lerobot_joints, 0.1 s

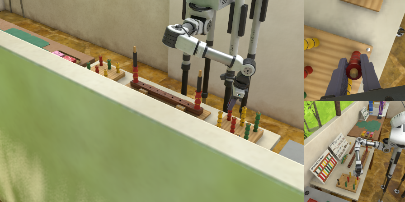R joints -7 102 -102 109 -83 89 -7, 507 364 110, 12 -21 -97, -86 -50 0, 20. Torso joints 684. Base. Camera 1873 991 1139, -64 -52 -57, -63 78 0
{"j1.pos": -6.7, "j2.pos": 102.3, "j3.pos": -101.7, "j4.pos": 109.0, "j5.pos": -83.5, "j6.pos": 88.9, "j7.pos": -6.6, "grip.pos": 18, "t1.pos": 684.2, "forward.pos": 0.0, "left.pos": 0.0, "turn_left.pos": 0.0}

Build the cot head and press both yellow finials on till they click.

{"j1.pos": -6.7, "j2.pos": 102.4, "j3.pos": -101.6, "j4.pos": 109.1, "j5.pos": -83.4, "j6.pos": 88.9, "j7.pos": -6.6, "grip.pos": 0, "t1.pos": 684.2, "forward.pos": 0.0, "left.pos": 0.0, "turn_left.pos": 0.0}
